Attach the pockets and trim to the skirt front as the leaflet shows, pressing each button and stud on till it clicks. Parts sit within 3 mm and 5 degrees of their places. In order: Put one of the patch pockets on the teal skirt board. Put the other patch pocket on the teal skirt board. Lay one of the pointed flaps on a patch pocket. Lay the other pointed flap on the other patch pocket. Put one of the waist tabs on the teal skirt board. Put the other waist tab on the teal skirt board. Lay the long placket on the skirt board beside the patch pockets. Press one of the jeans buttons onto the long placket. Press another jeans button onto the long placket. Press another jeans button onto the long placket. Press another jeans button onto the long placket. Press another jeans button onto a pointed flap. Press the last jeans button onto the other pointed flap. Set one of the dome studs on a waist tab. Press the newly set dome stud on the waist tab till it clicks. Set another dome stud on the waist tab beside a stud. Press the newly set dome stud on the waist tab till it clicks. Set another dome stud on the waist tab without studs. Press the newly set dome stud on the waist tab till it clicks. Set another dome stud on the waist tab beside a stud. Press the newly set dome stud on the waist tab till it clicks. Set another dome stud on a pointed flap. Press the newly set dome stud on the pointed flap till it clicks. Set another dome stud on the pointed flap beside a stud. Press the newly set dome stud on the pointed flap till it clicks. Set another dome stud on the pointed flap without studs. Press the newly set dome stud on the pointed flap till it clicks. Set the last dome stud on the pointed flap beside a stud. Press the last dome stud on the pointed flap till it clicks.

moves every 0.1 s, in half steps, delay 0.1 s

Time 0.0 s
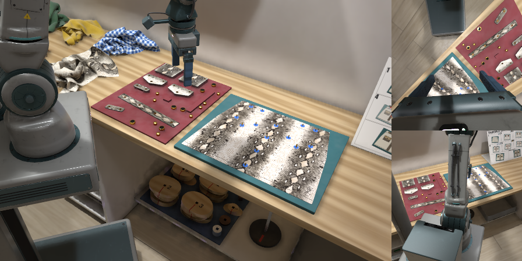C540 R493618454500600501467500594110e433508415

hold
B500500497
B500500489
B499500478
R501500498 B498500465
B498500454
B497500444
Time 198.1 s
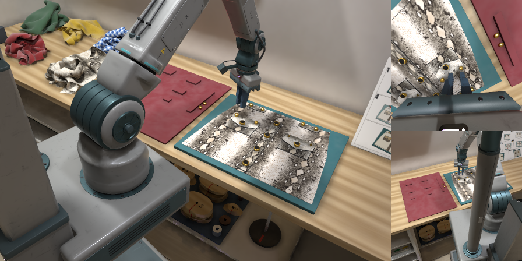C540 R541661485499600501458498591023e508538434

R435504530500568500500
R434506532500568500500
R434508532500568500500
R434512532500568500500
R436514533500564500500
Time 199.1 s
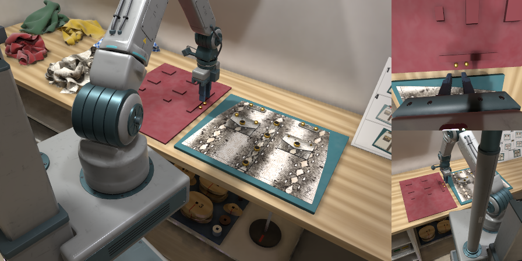C540 R510666499499600501553500585023e482541450

hold
hold
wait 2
R499516502
R497534501
R497544501
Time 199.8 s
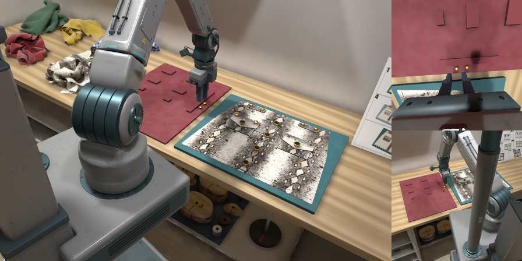C540 R509668500499600501553500585023e482542451

R500538500
R500528500
R500522500
R500512500
hold
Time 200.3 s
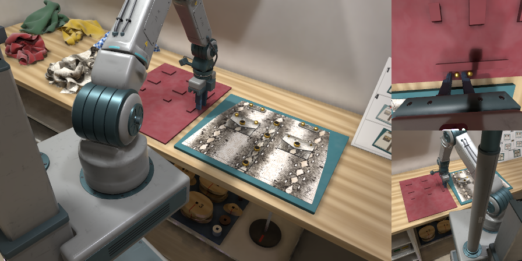C540 R508677500499600501553500585023e483547455

hold
R500500500500500500477
hold
hold
hold
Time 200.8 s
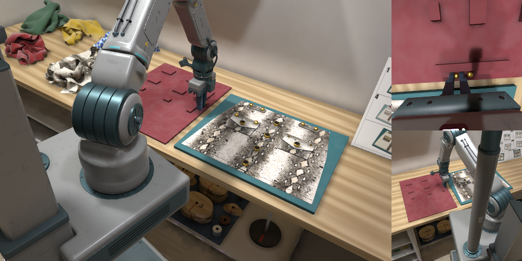C540 R508677500499600501553500585012e483548455

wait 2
R504478497
R510456494500496500500
R533438482502478501500
R560440467500460500500
R582452456499446502500
R591468452499438502500
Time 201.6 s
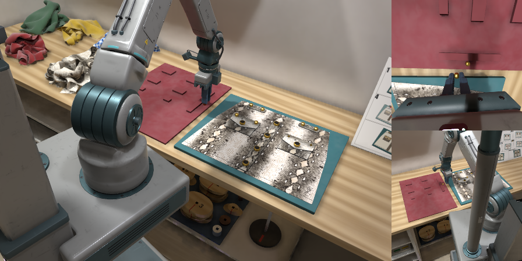C540 R515667497499600502541499591012e486540448

R597482449500434500500
R598490447500434500500
R597496449500434500500
R597498449500432500500
R597502449500432500500
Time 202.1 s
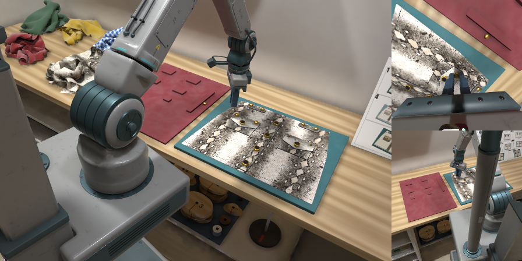C540 R539662485499600501486498599012e505538436

R597504449500432500500
R597506449500434500500
R597508446501436498500e570526445
R596508448501440498500e565530445
R589510451501446498500e560532451
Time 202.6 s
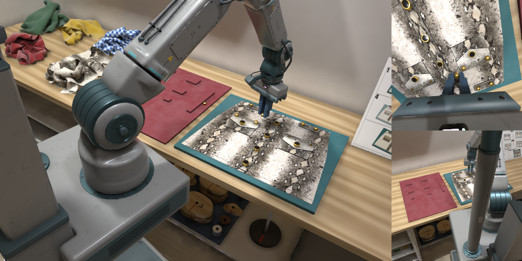C540 R563663472499600501434498575012e522543424

R577510461500464500500
R562512468500480500500
R541508480
R526506487
hold
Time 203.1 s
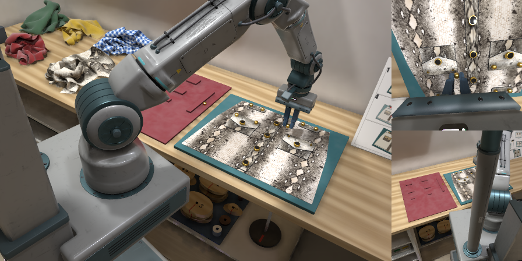C540 R581665462499600502416498554012e533550415

R504502497
hold
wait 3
R500500500500498500500
hold
hold
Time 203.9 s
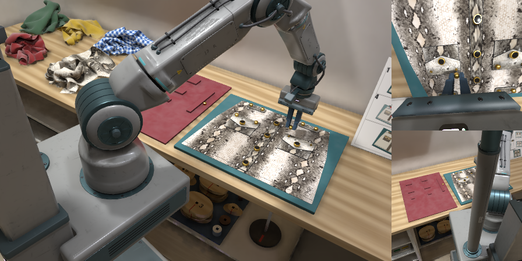C540 R583666462500600502416499553012e534551414

R500514500
R501530498
R501536498
R500528500
R500520500
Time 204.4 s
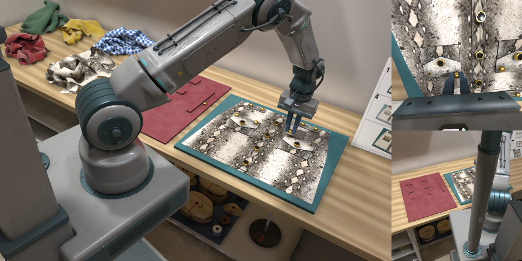C540 R583670461499600502415499553012e535554415

R500516500
R500510500
hold
hold
hold
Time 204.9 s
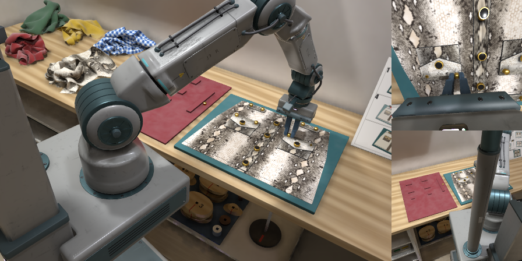C540 R583674461500600502415499553012e536556416

R500502500500500500510
R500502500500500500509
hold
hold
R498492499
R499482497
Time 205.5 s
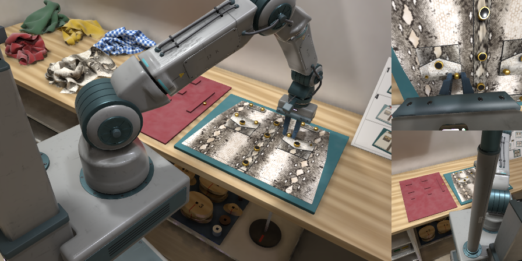C540 R583674461500600502415499553021e536556416

R497478496
R499486497
hold
hold
hold
R500500500500500500479
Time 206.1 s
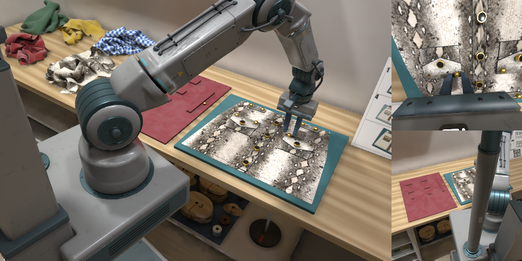C540 R583671461500600502415499553021e535553415

hold
hold
hold
R500504500
R500514500
R500520500
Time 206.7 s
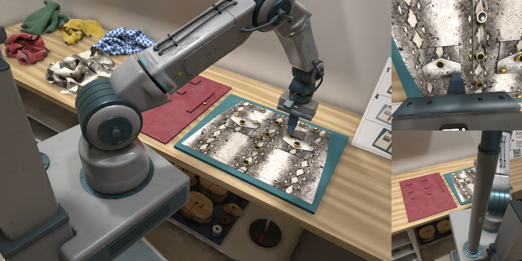C540 R583671461500600502415499553000e535554415

R498520499
R498522499
hold
hold
R498504499
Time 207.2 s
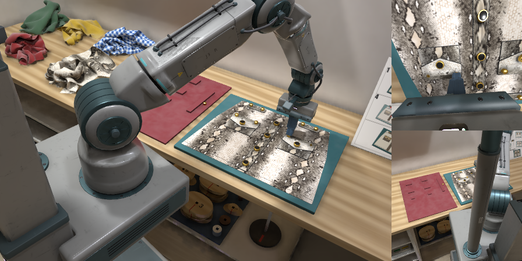C540 R583672461500600502415499553000e536555416

R497484501
R491464504499502502500
R479446513500508500500
R451452534500530500500
R424464554500550500527
